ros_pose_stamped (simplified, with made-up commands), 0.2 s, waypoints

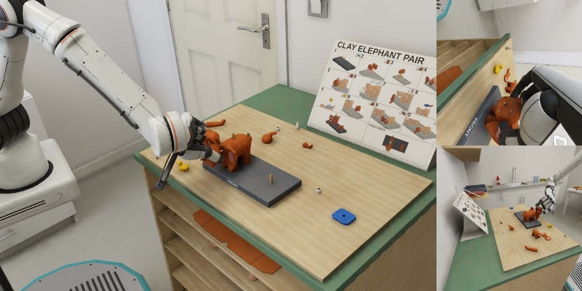R 529 -284 106, 75 4 -66, -11 99 -6, 34, tips 22 30 166, 21 107 168, 9 64 89, -14 61 80, -31 60 72. Base. Camera 111 -1172 730, 38 77 -52, 86 -50 -11
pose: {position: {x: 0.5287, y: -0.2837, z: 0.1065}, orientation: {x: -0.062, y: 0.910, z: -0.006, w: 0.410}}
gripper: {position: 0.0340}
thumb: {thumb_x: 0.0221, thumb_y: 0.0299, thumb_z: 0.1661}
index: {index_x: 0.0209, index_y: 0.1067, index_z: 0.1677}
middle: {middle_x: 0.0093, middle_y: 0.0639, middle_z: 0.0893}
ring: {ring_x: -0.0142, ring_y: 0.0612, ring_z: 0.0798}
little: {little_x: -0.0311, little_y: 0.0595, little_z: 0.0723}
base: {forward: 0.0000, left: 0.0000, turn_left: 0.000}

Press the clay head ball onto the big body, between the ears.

pose: {position: {x: 0.5381, y: -0.2814, z: 0.1071}, orientation: {x: -0.063, y: 0.910, z: -0.006, w: 0.410}}
gripper: {position: 0.0198}
thumb: {thumb_x: 0.0238, thumb_y: 0.0540, thumb_z: 0.1589}
index: {index_x: 0.0241, index_y: 0.0836, index_z: 0.1611}
middle: {middle_x: 0.0093, middle_y: 0.0626, middle_z: 0.0897}
ring: {ring_x: -0.0144, ring_y: 0.0616, ring_z: 0.0795}
little: {little_x: -0.0305, little_y: 0.0595, little_z: 0.0723}
base: {forward: -0.0004, left: -0.0003, turn_left: 0.000}
